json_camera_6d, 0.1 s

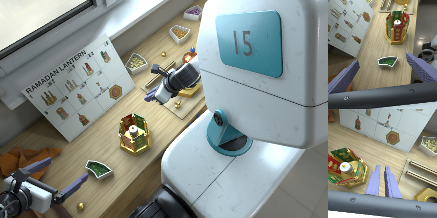R -61 -49 943, -51 22 83, 42 -78 47, 12. L -314 194 738, 25 -16 96, 93 32 -19, 128. Base. Camera 978, 0 -51 -86
{"right": {"position": [-0.061, -0.049, 0.943], "rotation": [-0.749, -0.589, -0.305, 0.422, -0.778, 0.466], "gripper": 0.012}, "left": {"position": [-0.314, 0.194, 0.738], "rotation": [0.276, -0.934, -0.228, 0.929, 0.321, -0.186], "gripper": 0.128}, "base": [0.000, 0.000, 0.000]}

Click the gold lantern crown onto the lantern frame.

{"right": {"position": [-0.032, -0.082, 0.970], "rotation": [-0.750, -0.570, -0.335, 0.390, -0.791, 0.472], "gripper": 0.019}, "left": {"position": [-0.314, 0.194, 0.738], "rotation": [0.276, -0.934, -0.227, 0.929, 0.320, -0.186], "gripper": 0.128}, "base": [0.000, 0.000, 0.000]}
